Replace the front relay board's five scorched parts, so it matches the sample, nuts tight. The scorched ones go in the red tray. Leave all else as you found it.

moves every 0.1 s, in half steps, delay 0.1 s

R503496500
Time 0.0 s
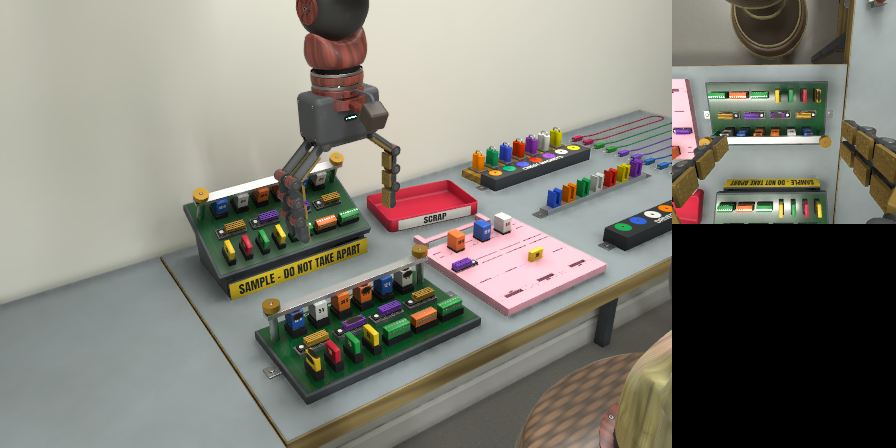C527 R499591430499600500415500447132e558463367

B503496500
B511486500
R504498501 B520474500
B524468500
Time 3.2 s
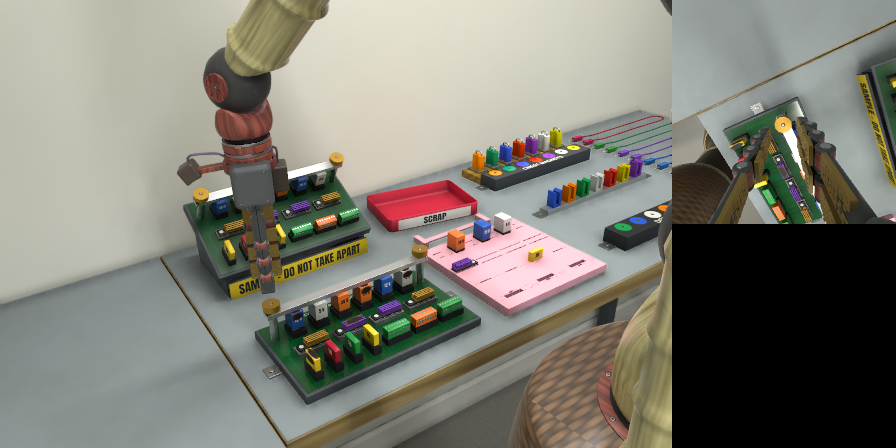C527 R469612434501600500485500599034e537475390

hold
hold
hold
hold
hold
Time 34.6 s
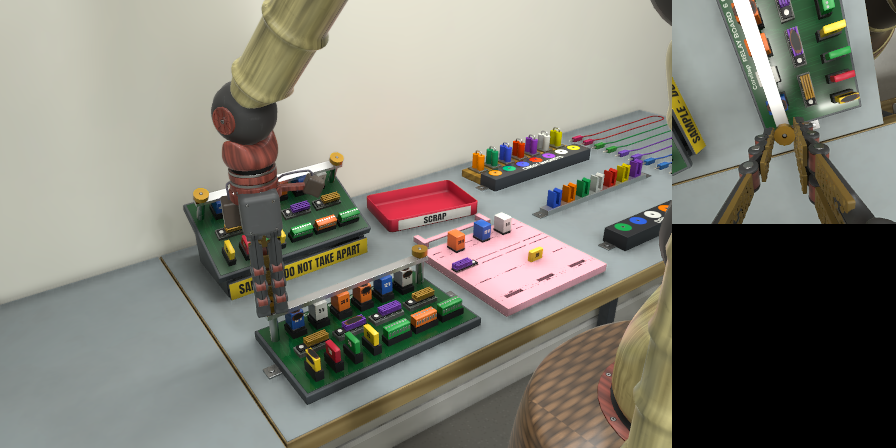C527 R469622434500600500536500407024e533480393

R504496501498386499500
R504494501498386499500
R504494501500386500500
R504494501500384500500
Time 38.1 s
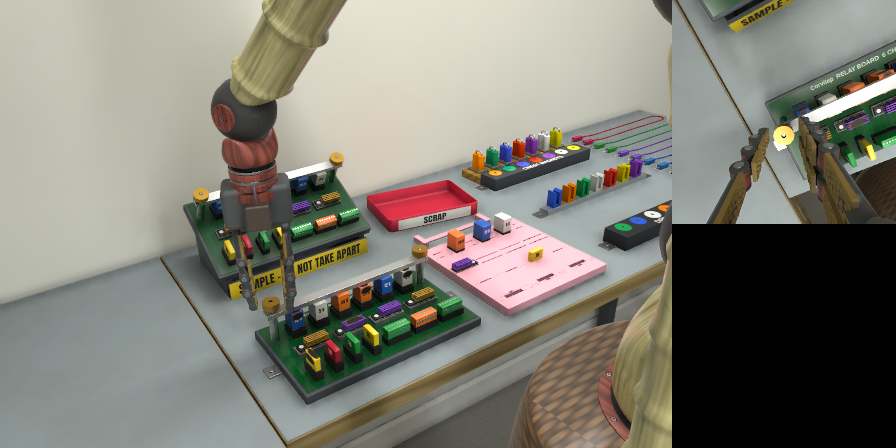C527 R469621434500600500600500503038e534479393

R503498500500612500500
R503498500501614498500
R503496500501614498500
R503496500502614501500
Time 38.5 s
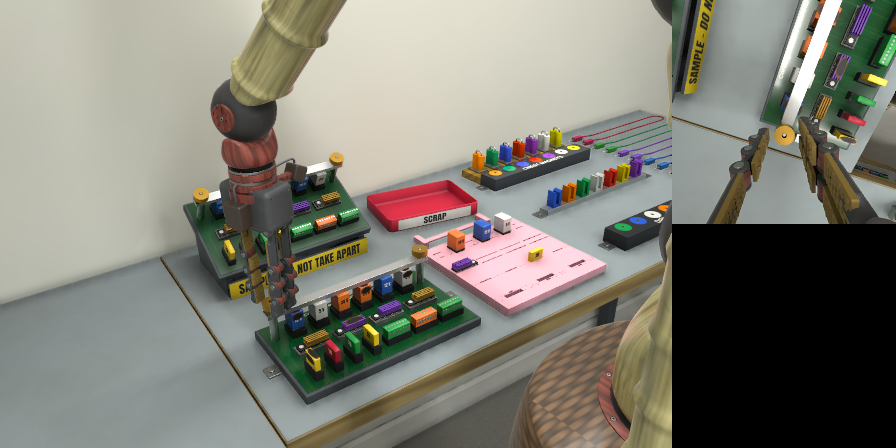C527 R469621434500600500573500432038e533480393

R503496500502612501500
R504498498500612500500
R503498500500614500500
R503498500500614500500
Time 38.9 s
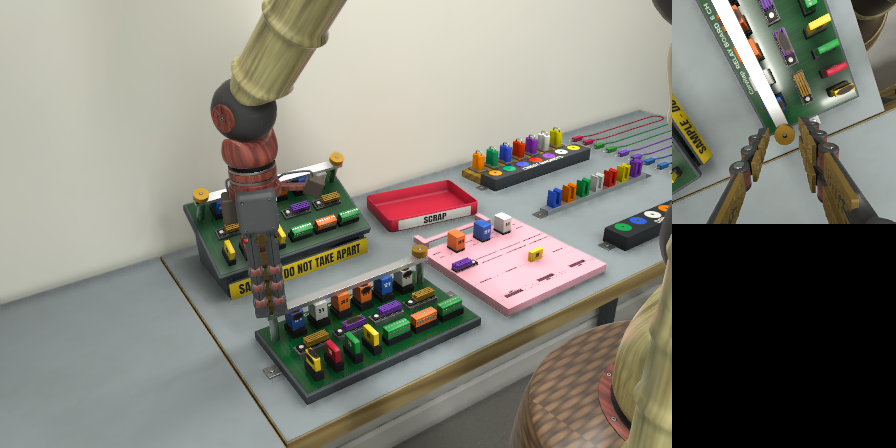C527 R469621434500600500513500401038e533480393

R503496500500614500500
R503496500500612500500
R503496500501612498500
R503498500501614498500
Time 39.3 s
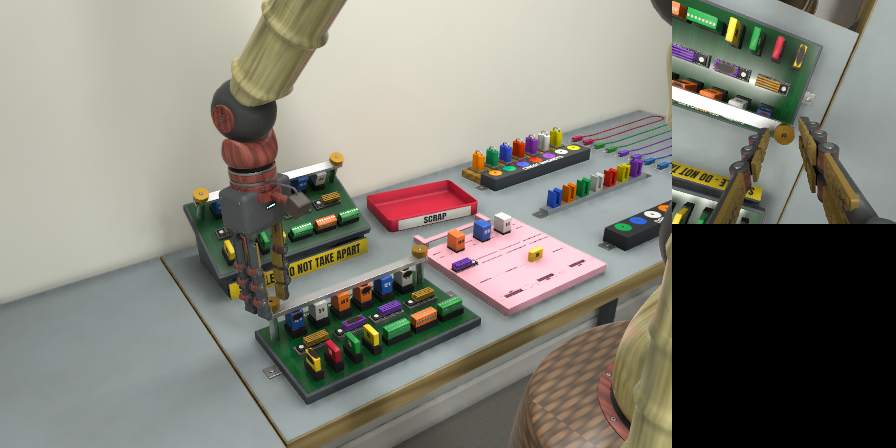C527 R469622434500600500432500427038e533480393

R502498497502614501500
R504496498502614501500
R504496498502612501500
R503496500500614500500
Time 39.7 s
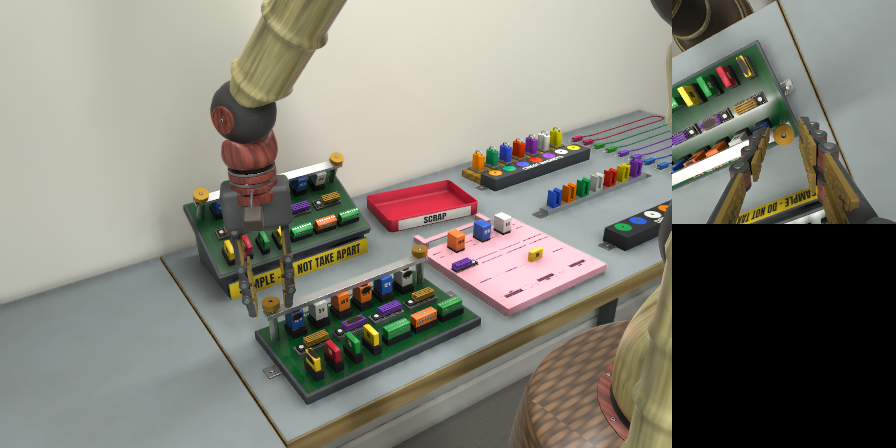C527 R469622434500600500400500497038e533480393

R503498500500614500500
R502496501500614500500
R503498500500612500500
R503496500502612501500
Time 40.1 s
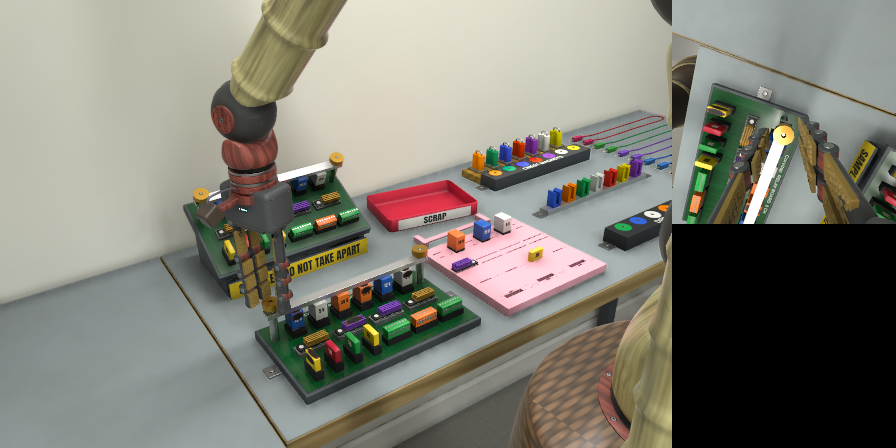C527 R469622434500600500427500569038e533480393

R504498498503614500500
R501496498501598498500
R501498498500556500500
hold
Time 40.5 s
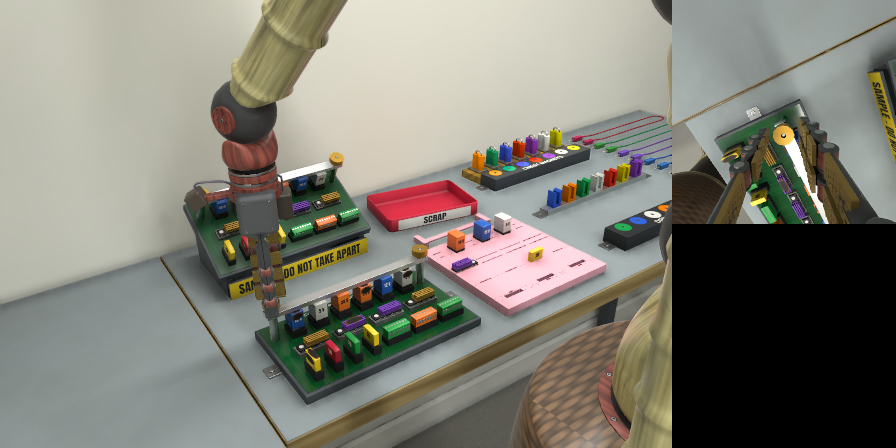C527 R469622434500600500494500600038e533480393

R504496498500502500500
hold
R503496500
R503498500500500500476
